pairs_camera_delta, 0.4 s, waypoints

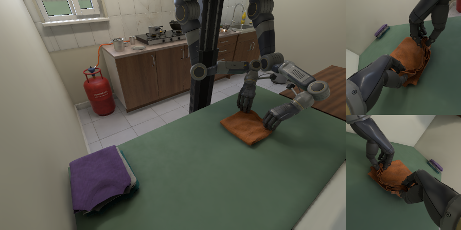R 404 -29 854, 0 92 40, -48 35 -81, 1, tips 17 44 121, 21 60 125, 4 61 124, -12 56 121, -27 58 109. L 474 49 782, -11 76 64, 98 -2 20, 0, tips 17 -45 121, 22 -60 125, 3 -58 124, -13 -55 122, -28 -56 110. Base. Camera 1354, -2 -79 -61

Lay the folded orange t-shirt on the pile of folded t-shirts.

R: position x=+0 y=+0 z=+0 grip=-1 thumb thumb_x=+0 thumb_y=+5 thumb_z=-2 index index_x=+0 index_y=-8 index_z=-3 middle middle_x=+0 middle_y=-1 middle_z=+0 ring ring_x=+0 ring_y=+0 ring_z=+0 little little_x=+0 little_y=+0 little_z=+0 | L: position x=+0 y=+2 z=+2 rotation rx=+0.6 ry=+2.5 rz=-4.0 thumb thumb_x=-2 thumb_y=+6 thumb_z=+1 index index_x=-1 index_y=+3 index_z=-1 middle middle_x=+1 middle_y=-1 middle_z=+0 ring ring_x=+0 ring_y=-6 ring_z=+0 little little_x=+0 little_y=-6 little_z=+0 | base forward=+0 left=+0 turn_left=+0.0
